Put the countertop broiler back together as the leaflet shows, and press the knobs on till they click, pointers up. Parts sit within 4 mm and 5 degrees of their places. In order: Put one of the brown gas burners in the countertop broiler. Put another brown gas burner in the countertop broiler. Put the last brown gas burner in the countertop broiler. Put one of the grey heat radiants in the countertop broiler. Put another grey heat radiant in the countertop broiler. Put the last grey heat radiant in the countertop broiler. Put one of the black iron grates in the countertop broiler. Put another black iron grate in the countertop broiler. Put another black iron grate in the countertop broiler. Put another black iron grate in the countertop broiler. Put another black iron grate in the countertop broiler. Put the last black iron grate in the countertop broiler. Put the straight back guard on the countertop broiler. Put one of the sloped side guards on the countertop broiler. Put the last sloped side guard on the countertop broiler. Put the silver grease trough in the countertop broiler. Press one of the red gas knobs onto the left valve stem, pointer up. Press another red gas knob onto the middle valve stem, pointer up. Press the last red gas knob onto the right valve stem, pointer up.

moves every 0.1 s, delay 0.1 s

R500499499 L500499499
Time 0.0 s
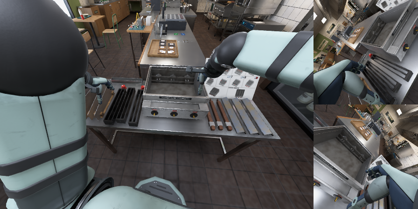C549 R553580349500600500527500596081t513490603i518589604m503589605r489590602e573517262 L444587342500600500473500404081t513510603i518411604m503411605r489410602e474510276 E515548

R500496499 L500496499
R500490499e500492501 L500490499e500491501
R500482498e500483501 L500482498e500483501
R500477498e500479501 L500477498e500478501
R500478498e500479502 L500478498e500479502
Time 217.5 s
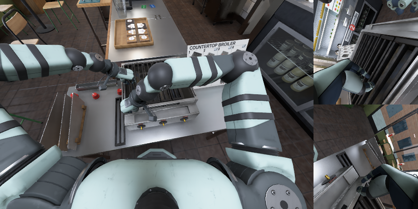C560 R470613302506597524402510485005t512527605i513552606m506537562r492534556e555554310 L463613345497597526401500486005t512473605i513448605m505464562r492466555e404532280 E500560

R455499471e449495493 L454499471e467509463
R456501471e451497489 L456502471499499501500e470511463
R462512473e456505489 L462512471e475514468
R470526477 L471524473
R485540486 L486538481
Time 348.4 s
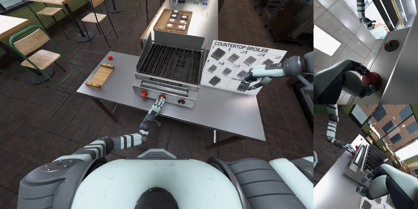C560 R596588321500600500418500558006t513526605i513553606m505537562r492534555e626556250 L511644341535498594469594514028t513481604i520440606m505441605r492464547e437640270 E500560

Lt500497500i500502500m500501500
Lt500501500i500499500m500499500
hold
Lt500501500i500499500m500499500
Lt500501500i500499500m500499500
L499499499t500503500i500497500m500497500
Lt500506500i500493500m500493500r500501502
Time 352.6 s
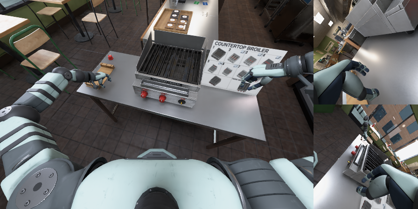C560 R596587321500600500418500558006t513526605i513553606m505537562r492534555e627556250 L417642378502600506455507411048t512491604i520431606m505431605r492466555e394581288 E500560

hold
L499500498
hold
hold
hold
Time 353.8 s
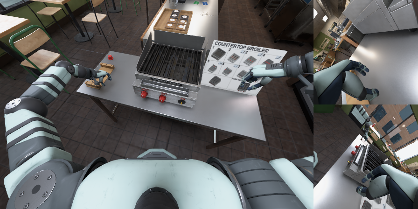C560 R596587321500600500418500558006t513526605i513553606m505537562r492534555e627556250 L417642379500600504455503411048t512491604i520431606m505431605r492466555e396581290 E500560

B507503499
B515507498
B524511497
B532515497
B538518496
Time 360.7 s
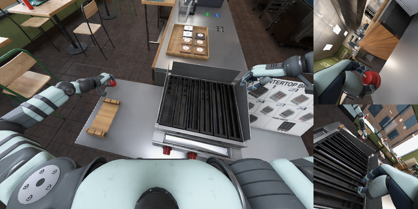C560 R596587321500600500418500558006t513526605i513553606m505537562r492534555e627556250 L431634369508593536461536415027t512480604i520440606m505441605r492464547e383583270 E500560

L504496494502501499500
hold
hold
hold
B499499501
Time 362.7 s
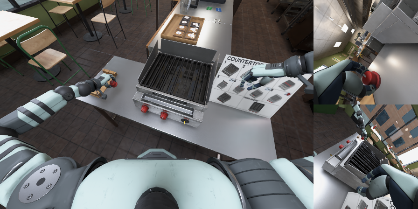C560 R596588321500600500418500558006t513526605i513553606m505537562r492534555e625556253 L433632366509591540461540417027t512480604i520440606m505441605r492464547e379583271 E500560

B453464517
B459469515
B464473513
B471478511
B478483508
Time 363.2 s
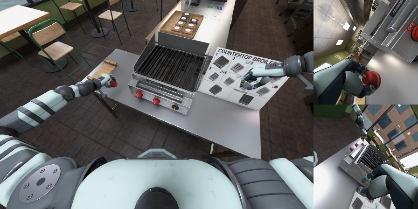C560 R596588321500600500418500558006t513526605i513553606m505537562r492534555e626556251 L433631366509591540461540417027t512480604i520440606m505441605r492464547e381583268 E500560

B485489506
B492495503
hold
hold
hold
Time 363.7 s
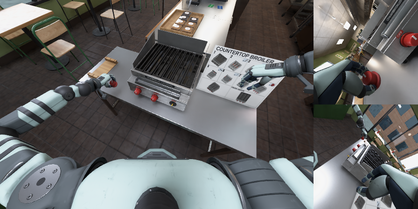C560 R596588321500600500418500558006t513526605i513553606m505537562r492534555e627556251 L433632366509591540461540417027t512480604i520440606m505441605r492464547e381583267 E500560

hold
hold
L510500491504501499500
L521503484507503497500
L532507477511505495500
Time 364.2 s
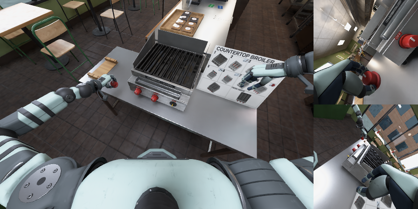C560 R596587321500600500418500558006t513526605i513553606m505537562r492534555e627556250 L436632364511590543460543419027t512480604i520440606m505441605r492464547e381583266 E500560

L539507473514506494500
L543508470516506494500
L545509470517506494500
L546509471517506494500e512535506
L545509473517505494500e516540507
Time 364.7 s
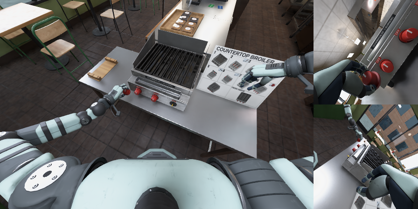C560 R596587321500600500418500558006t513526605i513553606m505537562r492534555e627556251 L457635350525574562459567438027t512480604i520440606m505441605r492464547e381591264 E500560

L546508473517505494500e522544509
L545507475517505494500e526544509
L545507476518504495500e530545507
L545506477518503495500e535544505
L546506478518503495500e539542504
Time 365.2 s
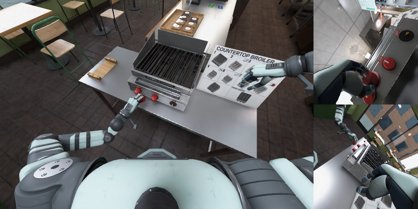C560 R596587321500600500418500558006t513526605i513553606m505537562r492534555e627556251 L481639338537549579464586464027t512480604i520440606m505441605r492464547e393613267 E500560

L546505479518503495500e542539503
L547506480518503495500e545536501
L548507480518503495500
L549508481518503496500
L547508482517502496500
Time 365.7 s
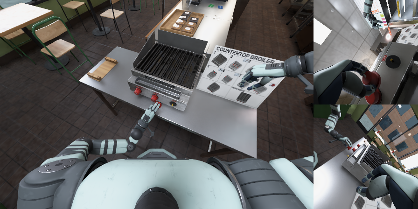C560 R596588321500600500418500558006t513526605i513553606m505537562r492534555e627556251 L506641327544517588471596496027t512480604i520440606m505441605r492464547e416633268 E500560

L540507485514502497500t501491498m500504498
L530506488511501497500
L517504493506501498500
L507501497
hold
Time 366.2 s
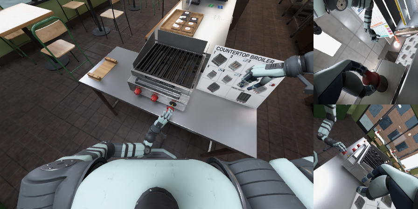C560 R596588321500600500418500558006t513526605i513553606m505537562r492534555e626556251 L522644322546497589476596516027t512481604i520440606m505442604r492464547e439642266 E500560

hold
L499500499
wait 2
L499499499501500500500
L500499502501501501500
L501499507501503502500
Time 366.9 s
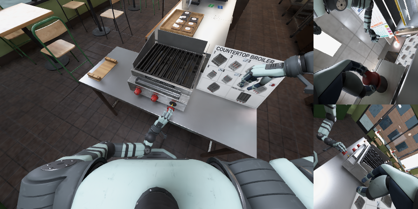C560 R596588321500600500418500558006t513526605i513553606m505537562r492534555e626556251 L522644321547497588476596516027t512481604i520440606m505442604r492464547e439642266 E500560

L501499510501505502500
L502498510501504501500
L503498508e502499503
L503499507500501500500e504500501
L502500505e503500501
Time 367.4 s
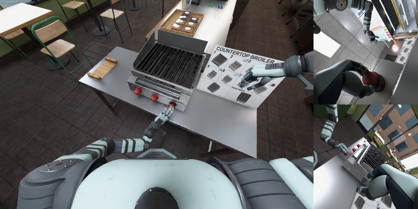C560 R596588321500600500418500558006t513526605i513553606m505537562r492534555e627556250 L524643326551497586475595519027t512481604i520440606m505442604r492464547e439640269 E500560

hold
hold
L499499499
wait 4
L499499498
hold
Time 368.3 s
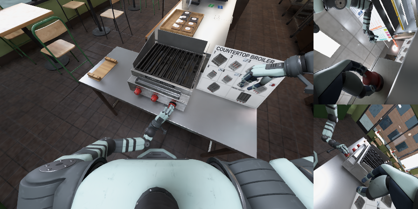C560 R596587321500600500418500558006t513526605i513553606m505537562r492534555e626556251 L525643327552497585475595518027t512481604i520440606m505442604r492464547e439640270 E500560

hold
hold
L501499504
L503498508499500500500
L504498509
L503499508
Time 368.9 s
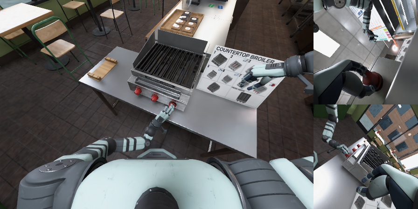C560 R596587321500600500418500558006t513526605i513553606m505537562r492534555e626556251 L526643329552498585475595518027t512481604i520440606m505442604r492464547e440640271 E500560

Li500507499m500502500
L501499505
L502499505500499499500
hold
hold
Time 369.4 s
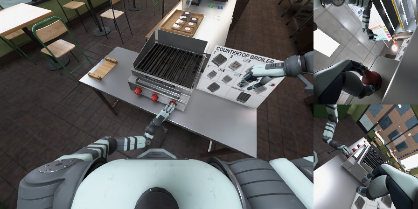C560 R596587321500600500418500558006t513526605i513553606m505537562r492534555e627556251 L527643331552498585475595517027t512481604i521440606m505442604r492464547e442640272 E500560

L500499502
L499499499
L498499497
L497499495
L497499495
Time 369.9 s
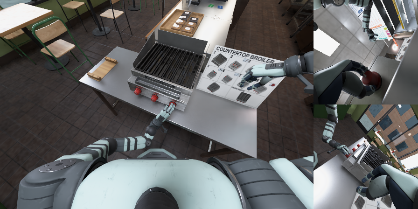C560 R596588321500600500418500558006t513526605i513553606m505537562r492534555e626556251 L526643330551498586475595517027t512481604i521440606m505442604r492464547e441640271 E500560

hold
hold
Lt500495499i499503499m500501499
Lt500499500i500499500m500499500
Lt500501500
Lm500499500
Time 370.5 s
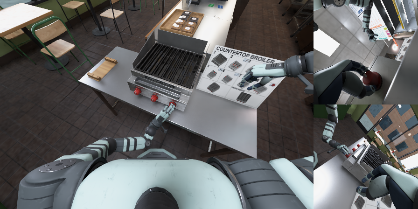C560 R596587321500600500418500558006t513526605i513553606m505537562r492534555e626556250 L525643329551498586475595517029t512482604i521439606m505441604r492464547e440640270 E500560

Lt500501500i500499500m500499500
Lm500499500
Lt500504500i500495500m500495500
Lt501508499i499492499m500491500r500501504
Lt501508500m500492501
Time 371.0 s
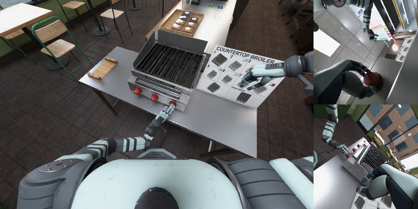C560 R596587321500600500418500558006t513526605i513553606m505537562r492534555e626556251 L525643329552498586475595517034t512485604i521436606m505439604r492464547e440640270 E500560

Lt500504500r500501504
Li500499500r500501504
Lr500501504
hold
Lr500500502
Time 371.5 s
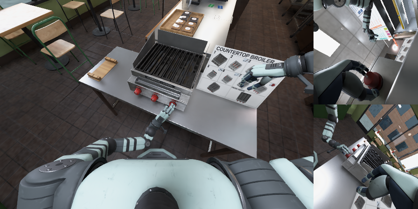C560 R596587321500600500418500558006t513526605i513553606m505537562r492534555e626556251 L525643329552498586475595517048t512491604i520430605m505431605r492466554e440640270 E500560

hold
hold
Rt500497500i500503500 L496499491t500503500i500497500m500496500
Rt500493500i500507500 L491499483t500506500i500494500m500493500
Rt500490500i500510500 L481496480t500509500i500491500m500490500
Rt500489500i500511500 L472492483t500511500i500490500m500489500
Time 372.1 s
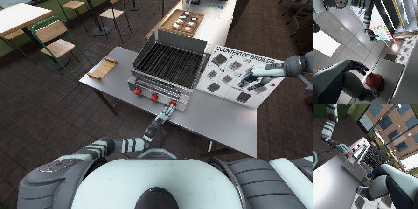C560 R596587321500600500418500558013t513521605i513557606m505537562r492534555e626556251 L523643324552498586475595517057t512495604i520425605m505426606r492466555e435640269 E500560

Rt500489500i500511500 L463487490t500511500i499490500m500489500e461489498
Rt500489500i500511500 L458483497t501510499i499491499m500490500e458485499
Rt500489500i500511500 L456482501e458481500
Rt500488500i500511500 L455482501i500498499e460479499
Rt500488500i500510500 L456482501e462478497
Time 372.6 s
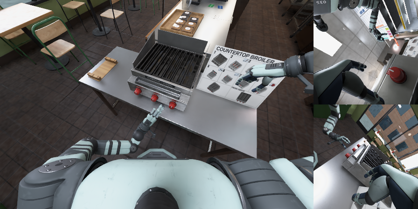C560 R596587321500600500418500558039t513504605i513576606m505537562r492534555e627556251 L503636322552499586475595517081t513510604i520411604m505411606r492466555e414632268 E500560

Rt500489499i500510499 L458482501t500501500e465477495
Rt500491498i500508498 L464485501e472480494
L472488501
Rt500497499 L484493500
L493497499
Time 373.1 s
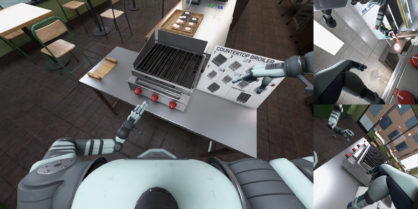C560 R596588321500600500418500558059t513490603i513588604m505537562r492534555e627556251 L486629322552498586475595517081t513511603i519415605m505410606r492466555e401623266 E500560

L498499499500500500500
hold
hold
L499500499
hold
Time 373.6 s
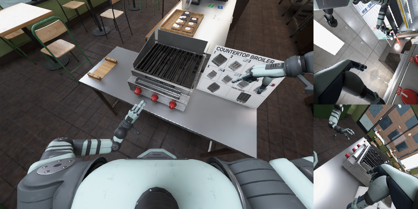C560 R596588321500600500418500558061t513489603i513589604m505537562r492534555e627556251 L484628322552498586475595517081t513511603i519415605m505410606r492466555e400622266 E500560

hold
hold
hold
hold
hold
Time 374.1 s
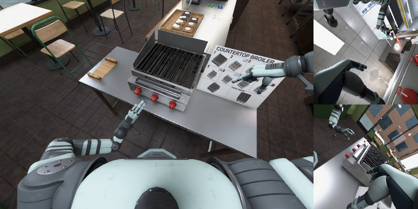C560 R596588321500600500418500558061t513489603i513589604m505537562r492534555e627556251 L484628322552498586475595517081t513511603i519415605m505410606r492466555e400622266 E500560

done
